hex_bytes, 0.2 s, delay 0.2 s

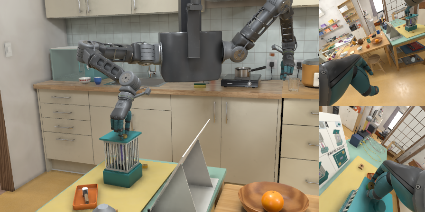R -155 416 1263, 0 100 1, -39 1 -92, 13, tips 15 26 125, 15 65 126, 7 44 74, -10 41 66. L 707 312 1916, -17 98 1, 9 0 100, 23, tips 15 -20 124, 15 -73 125, 7 -43 74, -10 -40 66. Base. Camera 644, -1 23 97, 100 3 0

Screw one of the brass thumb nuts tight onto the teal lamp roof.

800804804804809B89FFF80983D7F38097DB7F58007FF7EC8008017E6800800800800800800C19800800800800800800800800800800800800800800800
